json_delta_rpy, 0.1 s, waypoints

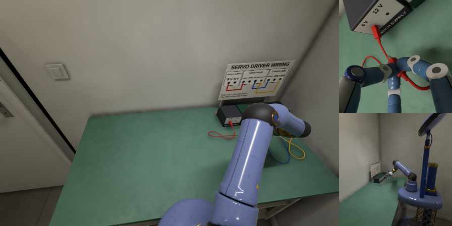R 534 -370 90, 63 32 -71, -64 -31 -70, 1, tips 0 -3 142, 11 4 145, -11 4 145. Base. Camera 23 140 751, 73 -9 -68, -12 -99 0

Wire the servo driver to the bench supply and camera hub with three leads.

{"arm": {"position": {"x": 14.0, "y": -27.5, "z": -9.4}, "rotation": {"roll": 1.2, "pitch": -3.0, "yaw": -14.0}, "grip": 0.11, "thumb": {"thumb_x": 0.0, "thumb_y": 3.6, "thumb_z": -2.1}, "index": {"index_x": -33.9, "index_y": -9.5, "index_z": -26.5}, "middle": {"middle_x": 33.5, "middle_y": -9.0, "middle_z": -25.5}}, "base": {"forward": -0.3, "left": 0.0, "turn_left": 0.0}}
